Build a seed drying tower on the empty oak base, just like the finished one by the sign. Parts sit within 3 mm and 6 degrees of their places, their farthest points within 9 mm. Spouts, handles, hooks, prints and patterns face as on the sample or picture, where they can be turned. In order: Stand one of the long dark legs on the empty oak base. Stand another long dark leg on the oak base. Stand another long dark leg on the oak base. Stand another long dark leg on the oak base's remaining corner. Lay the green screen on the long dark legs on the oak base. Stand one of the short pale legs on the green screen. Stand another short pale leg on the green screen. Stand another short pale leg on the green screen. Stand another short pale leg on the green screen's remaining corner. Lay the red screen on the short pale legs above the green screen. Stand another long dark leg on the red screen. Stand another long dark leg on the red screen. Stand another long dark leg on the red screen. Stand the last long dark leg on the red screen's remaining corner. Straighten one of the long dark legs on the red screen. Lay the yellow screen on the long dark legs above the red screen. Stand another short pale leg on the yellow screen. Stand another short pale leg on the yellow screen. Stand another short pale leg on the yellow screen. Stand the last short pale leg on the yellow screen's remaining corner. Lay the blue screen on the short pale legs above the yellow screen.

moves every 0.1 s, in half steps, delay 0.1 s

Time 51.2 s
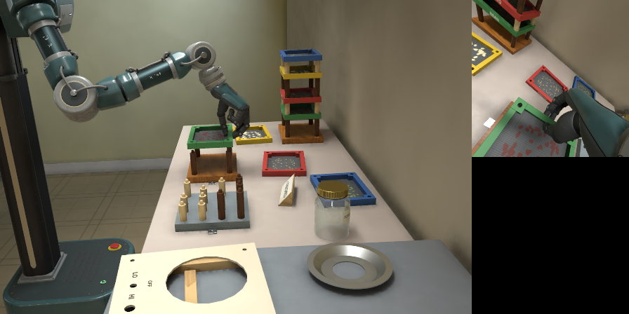C519 R490589559483599498598517503008t514536624i523558625m507558625r490543555l478542551e398555529

hold
R497502502
hold
hold
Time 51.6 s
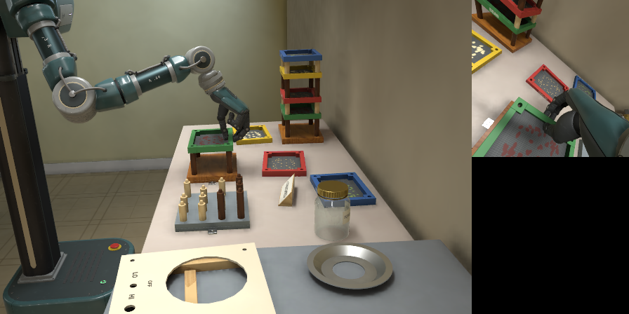C519 R489591559484599497599516503008t514536624i523558625m507558625r490543555l478542551e397556529

R498498501
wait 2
R498500501
R498502501t501515495i499494498m499493498
R498504501t500505498i500498499m500498499
Rt500499500i500501500m500501500
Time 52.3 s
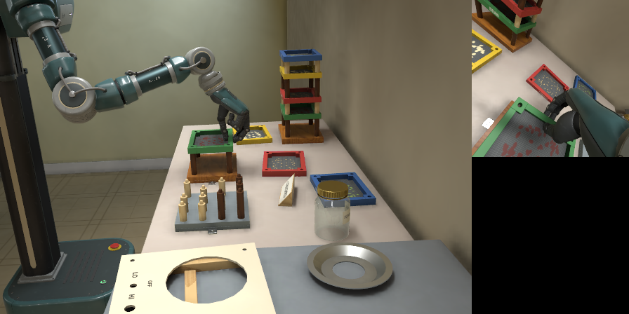C519 R490592559484599497599516503009t514535624i523559625m506559625r490543555l478542551e397556529

Rt500499500i500501500
Rt500499500i500502500m500502500
Rt500498500i500503500m500502500
Rt500494500i500506500m500506500r500499501l500499501
Rr500499502
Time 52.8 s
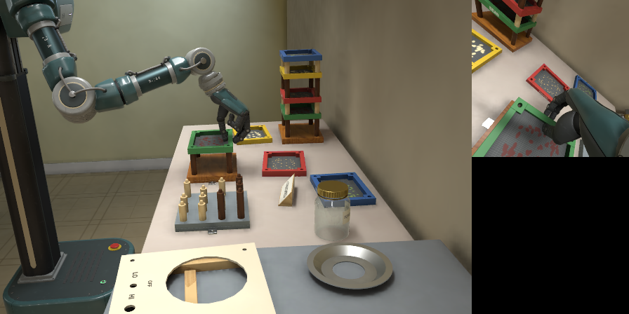C519 R490592559484599497599516503014t514532624i523562625m507561625r490543555l478542551e397556529

Rt501496500r500498506l500499504
Rt501499500r500499504l501497505
Rr500498507l501498506
Rr500499505
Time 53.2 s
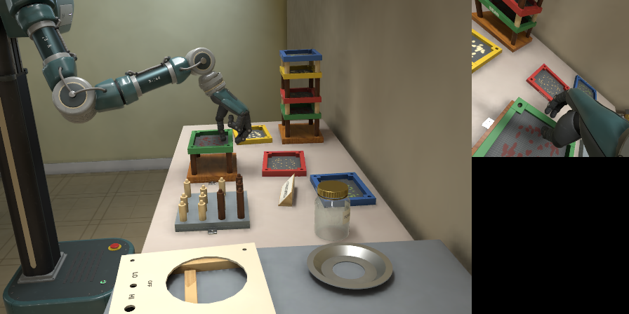C519 R490592559484599497599516503023t515527624i523566625m507566625r490541561l478539555e397556529

R497488499502498499500r500499504l500501503
R497466499l500500502
R489456481501492497500r500500501
R475464452502480496500
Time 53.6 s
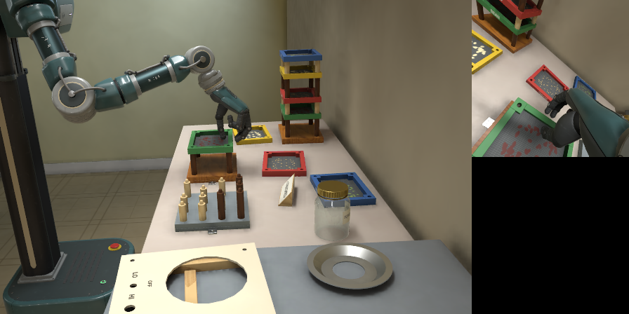C519 R489588559485599498599515504023t515528624i523566625m507566625r490540566l478539559e397555527

R460484426503470493500
R455496415504464492500
R454504413504464492500
R455506412503464493500
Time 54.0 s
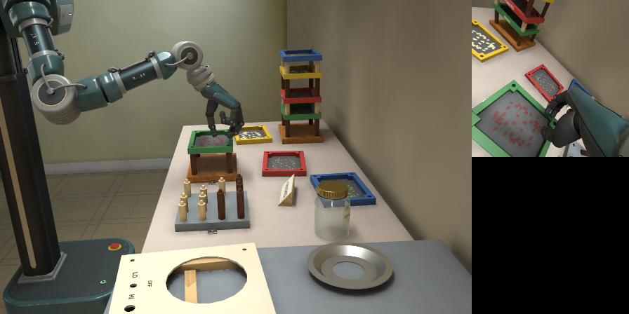C519 R482585544489599497596511525023t515528624i523566625m507566625r490540566l478539560e386551512

R456508414503464493500
R456508414504462495500
R456508414506462494500
R455506412504464492500
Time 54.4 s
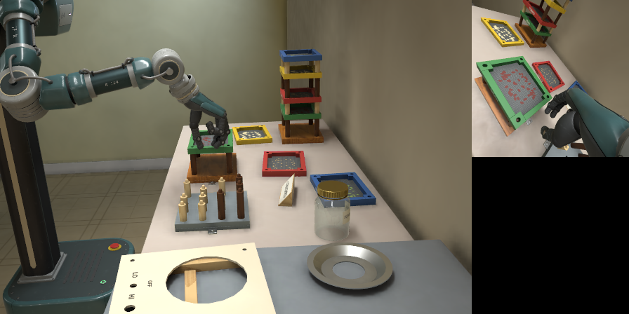C519 R474587526494600498587506548023t515528624i523566625m507566625r490540566l478539560e375542499

R456512414504464492500
R456520416503464493500
R463530431504470495500
R475536456502480496500
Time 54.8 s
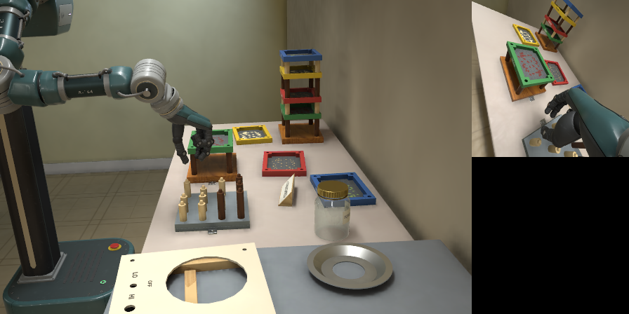C519 R466591509499600500573501568023t515528624i523566625m507566625r490540566l478539560e369537494

R487530480502490499500
R495516496
hold
hold
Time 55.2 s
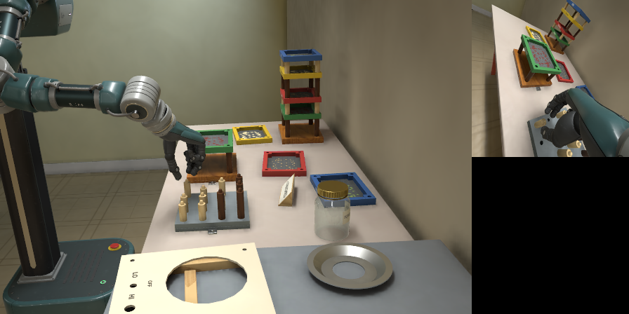C519 R464596504500600501569499573023t515528624i523566625m507566625r490540566l478539560e369538495

hold
hold
R500516500
R500532500t500503500i500498500m500498500
R500540500t500505500i500496500m500495500
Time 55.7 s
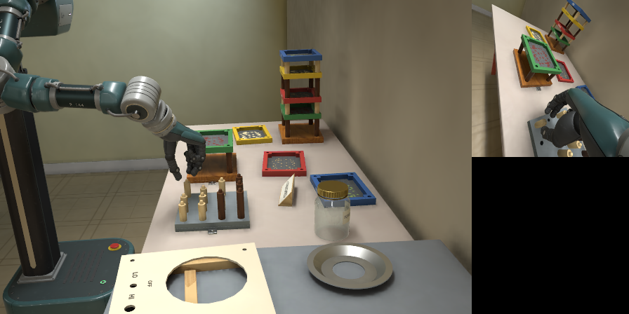C519 R464598504500600501569499573023t515528624i523566625m507566625r490540566l478539560e370539496

R500534500t500505500i500496500
R498522501t500505500i500496500m500495500
Rt500504500i500496500m500495500
Rt500504500i500496500m500495500
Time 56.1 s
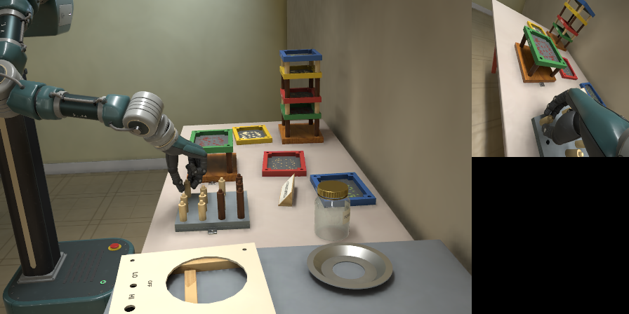C519 R464604504500600501569499573012t515534624i523561625m507560625r490540566l478539560e371541497

Rt500499500i500495500m499500500
R498496501t500505498i500498499m500498498
R498492501t501516495i499495498m500493497r500501498l501501498
R498472501t502520493i499494497m500491496r500500497
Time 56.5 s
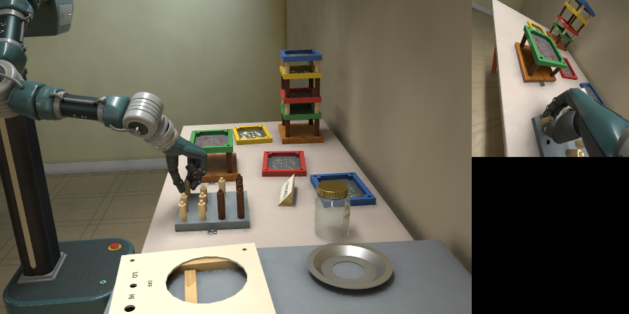C519 R464604504500600501569499573009t515534624i524558625m506559625r490540566l478539560e370541497

R498448504499498498500l501501497
R504422517499496498500i498492497m499491496r500500497
R509410535500492500500r500500497l500500498
R520420561500486500500r500500497l500500498
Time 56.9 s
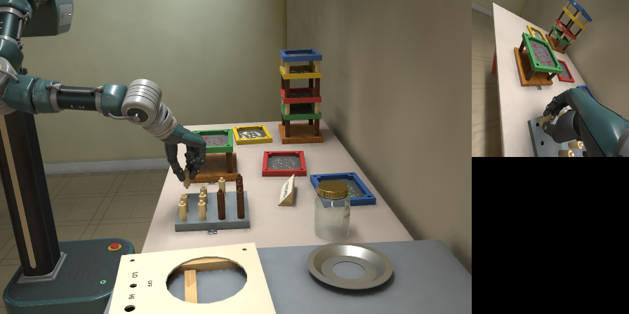C519 R465593506501600501568499574007t515536624i524559625m506558625r490540562l479540556e370537493

R525442584498480501500
R529468601500476500500t502516494r500500497l500501498
R533482606500474500500
R533492610501474502500r500501497l500501498e564526539
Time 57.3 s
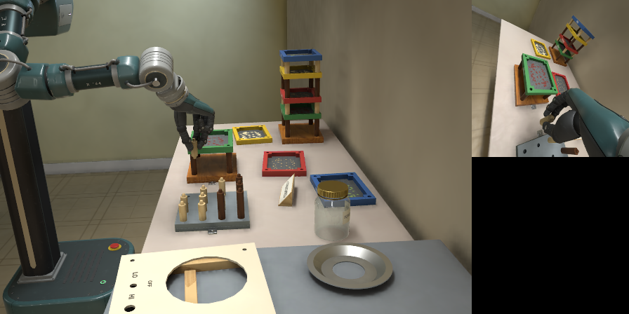C519 R470583522500600500557500582007t516536624i523559625m506558625r490540559l479541554e379537495

R534490607500474500500e568526544
R532492609500474500500
R532490609500474500500t501516494r499501499l500501498
R532492609502474499500
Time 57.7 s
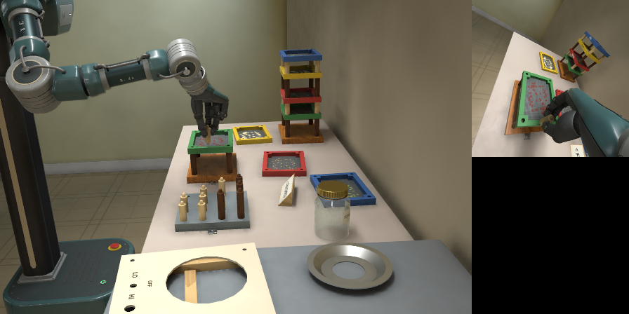C519 R477581544500600499541501591007t516536624i523559625m506558625r491541557l478541552e393542504

R532490609502474499500
R531492607500474500500t500516494r500502499
R530490602500476500500
R525494584500480500500
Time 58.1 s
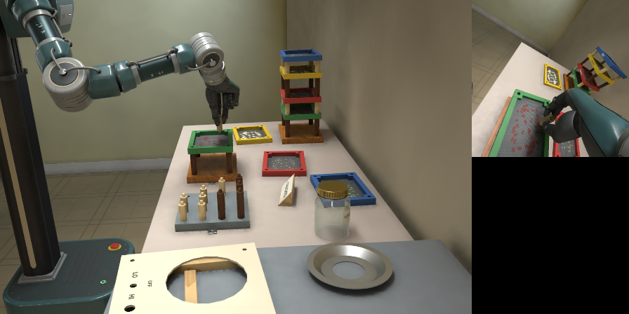C519 R483579565500600500523500597007t516536624i523559625m506558625r490543556l478542551e407543516

R517494561502484499500
R507496532
hold
hold
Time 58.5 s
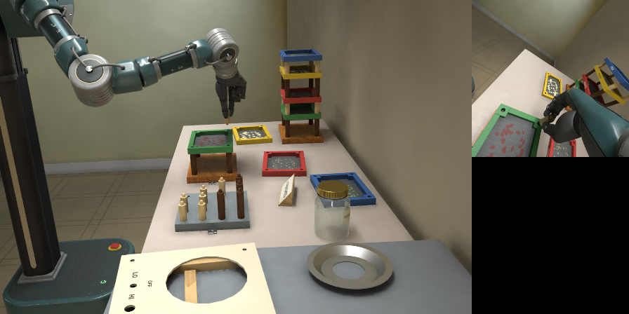C519 R487579576500600500514500599007t516536624i523559625m506558625r490543555l478542550e412543522

hold
hold
R499512503
R502522503
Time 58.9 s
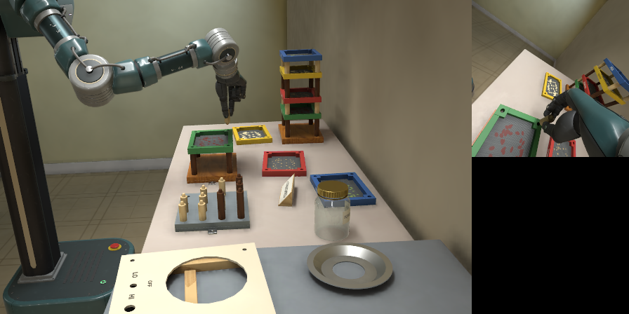C519 R487579575500600500515500599007t516536624i523559625m506558625r490543555l478542550e412543522

R501526504
R499518503
R498512501
R498508501
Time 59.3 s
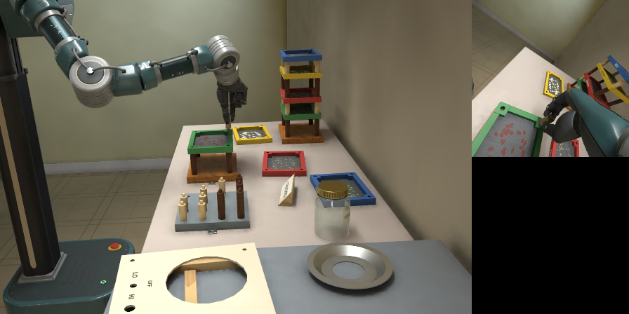C519 R487583576500600500515500599007t516536624i523559625m506558625r490543555l478542550e411544523

R497508502t499516494
R494512502
R493518500t499518493i499490496m499490495
R494524499t500520492i498489496m499489495
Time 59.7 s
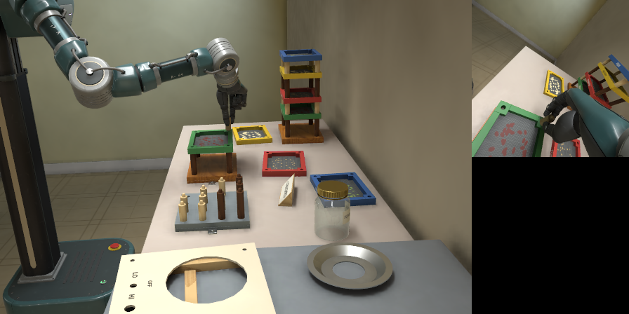C519 R487585576501600501515499599007t515536624i524558625m506558625r490543555l478542550e411545523

R494522499t501523491i498489496m500489495
Rm500489495
R494520499
R494520499497500502500t503523490
hold
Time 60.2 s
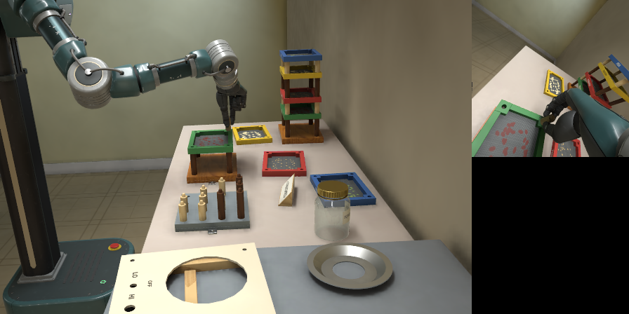C519 R487585576501600501515499599005t515537624i524558624m505557624r490543555l478542550e410545523

hold
R496512501
R497506502t502517493i498492497m500492496
R497504502t500506498i499497499m500497499
R497502502t500499500i500501500m500501500
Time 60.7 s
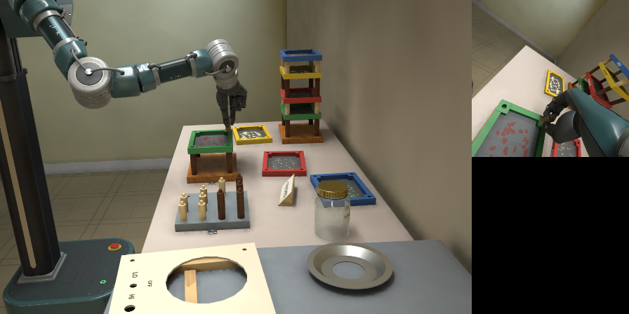C519 R487585576501600500515500599006t516537623i524558625m505557625r490543555l478542550e411545523

R497500502t500499500i500501500
Rt500499500i500502500m500502500
R497498502t500498500i500502500m500503500
R497490502t500495500i500505500m500506500r500499501l500499501
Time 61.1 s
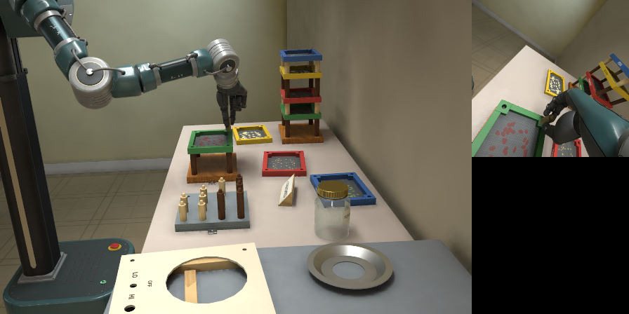C519 R487585576500600500515500599010t515534624i524560625m505559625r490543555l478542550e411545523

R498470501t500493500i500505500m501506500r500499502l501497503
R498450497r500498506l500498504
R498440475500506500500t500497501r500499504l501499506
R495446450500512500500i499501501m500501501r500499507
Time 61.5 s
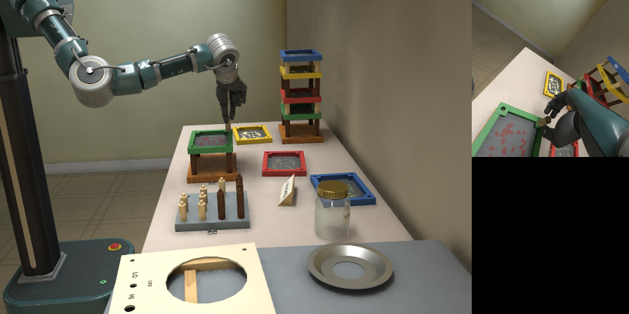C519 R487579575500600500515500599023t515528624i524566625m506566625r490541560l478540554e411543521

R497474420500520500500r500499505l501500504
R494506405500524500500r500499503l500499502
R495524395500526500500r500500502l500500502
R493526394500526500500l500500501
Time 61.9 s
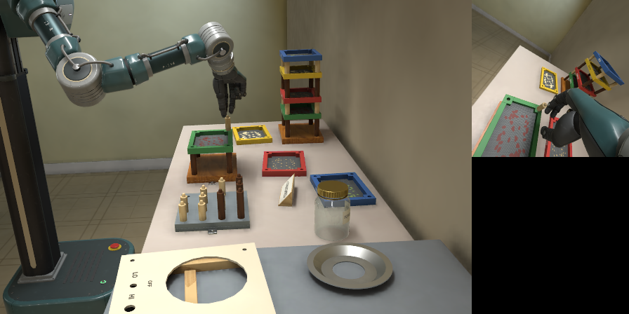C519 R486576559500600500529500596024t515527625i523566626m506566626r490540565l479539559e404541511

R493526394499528498500
R493526394499528498500
R493526394499526498500
R495526395500526500500
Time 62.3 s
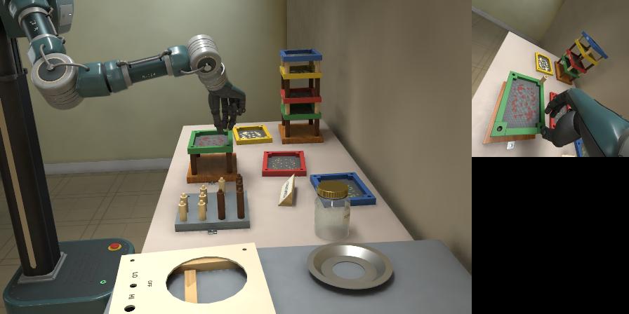C519 R486581537501600500546500589024t515527625i523566626m506566626r490541566l479539559e396539504

R495526395498526501500
R495526395498526501500
R492530399499526498500
R493538411499524498500
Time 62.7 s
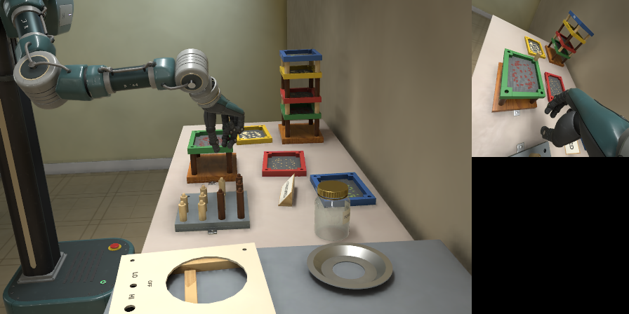C519 R485587516500600500561500579024t515527625i523566626m506566626r490541566l479539559e391538500

R495544438498516501500
R497542471498508501500
R498528494
hold
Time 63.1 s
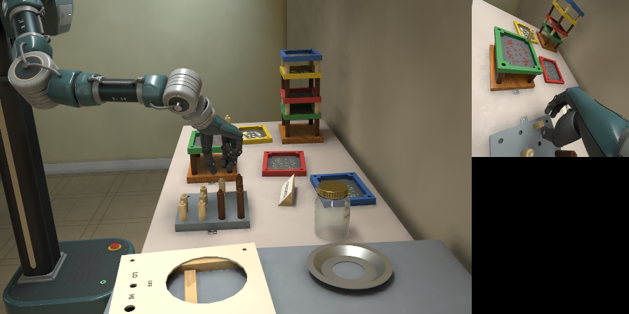C519 R484595505500600500569500573024t515527625i523566626m506566626r490541566l479539559e390539500

hold
hold
hold
R498514501
R497530499t500504500i500496500m500497500
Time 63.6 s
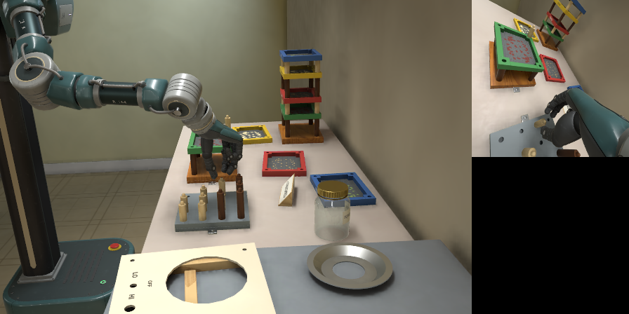C519 R484597505500600499569501573024t515527625i523566626m506566626r490541566l479539559e391539501

R498540501t500506500i500494500m500494500
R500536500i500494500
R498522501t500505500i500493500m500494500
R497508502t500505500i500494500m500494500
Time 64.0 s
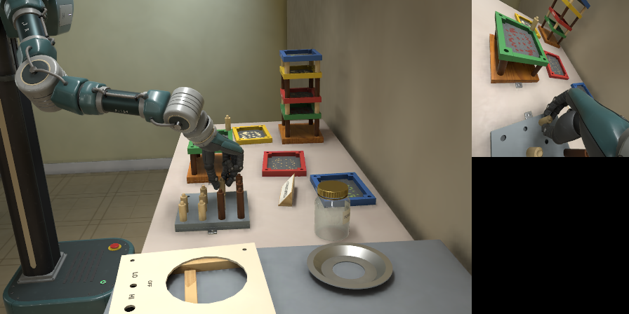C519 R485604505500600499569501573012t515533625i524560626m506560626r490541566l479539559e392541503

Ri500498499m500498499
Rt501509497i499495498m500497498r500500499l500500499
R498498501t502517493i498492496m500494496r500500497l500500497
R498492501t502519492i498490496m500492496l501500497
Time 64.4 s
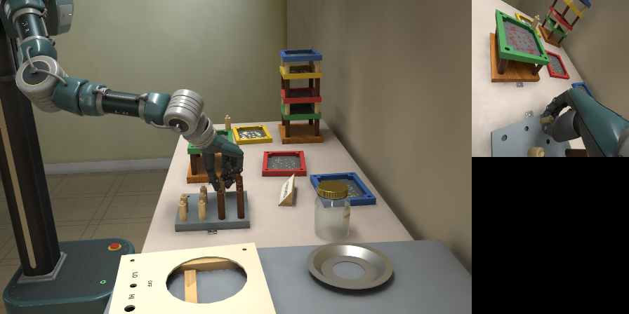C519 R485604504500600499569501573008t515536624i524558626m506558625r490541565l478539558e392541503

R498470501t502520492i498489496m500491496r500500497
R498448504t502520492i498488496m499490496r500500497l501501498
R494422516500498500500t503521492m499490495l501501498
R491410533500492500500r500500497l500500498
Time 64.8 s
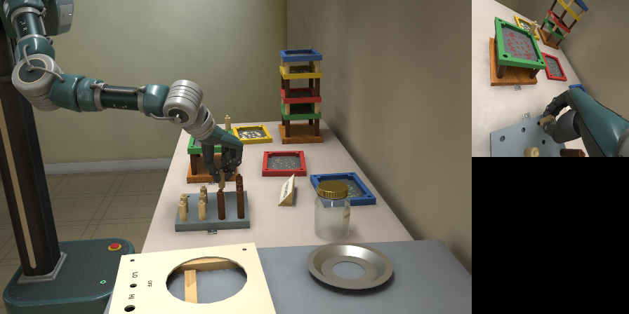C519 R484595505500600499568501573006t515537624i524557626m506558625r490541561l479540555e390539500

R481418558500486500500i497488495r500500497l500500498
R474442583500480500500t504522491i497487495m500489495l500500498
R469468601500476500500r500501497l500501498
R467482604503474501500l500501498
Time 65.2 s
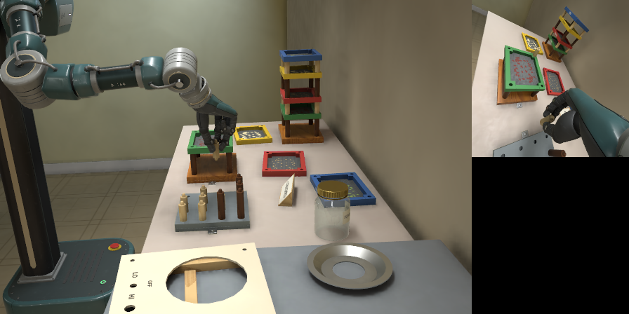C519 R480583520500600499559501581006t515537624i524558626m506558625r490541558l479540553e387537498

R468490606503474501500
R466492607501472502500r499501499l500501499
R467494609500472500500
R467492609500474500500
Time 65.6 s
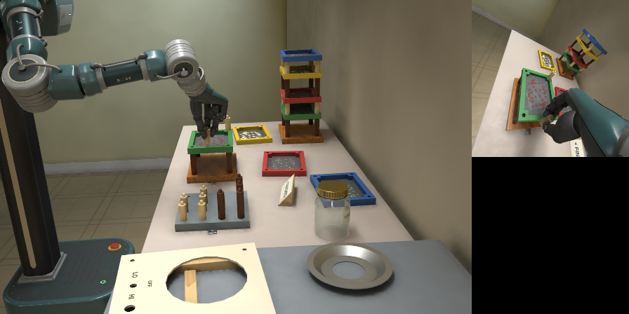C519 R473581541500600499543500590006t515537624i524558626m506558625r490542556l478542551e387540500

R466492607502474499500
R468490606503474501500
R469490605501474502500e522524536
R469492601500476500500
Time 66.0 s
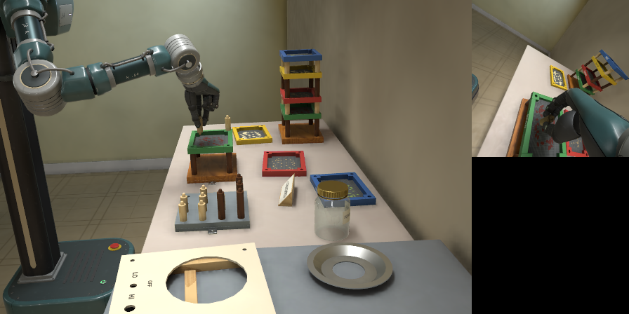C519 R467580562500600500526500597006t515537624i524558626m506558625r490542556l478542551e390544506

R475494584500480500500
R480496559500486500500
R490496531
R493498512503496501500
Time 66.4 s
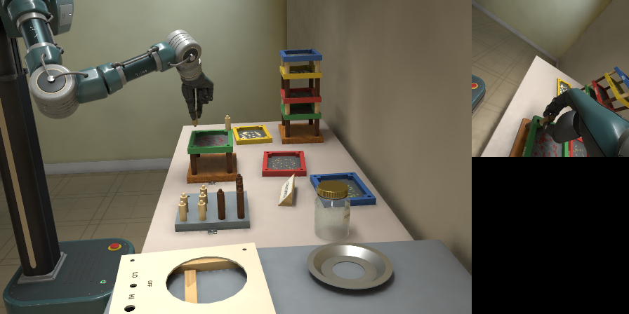C519 R463579575500600500515500599006t515537624i524558626m506558625r490542556l478542551e393547511

hold
R498500501500500500500
hold
hold
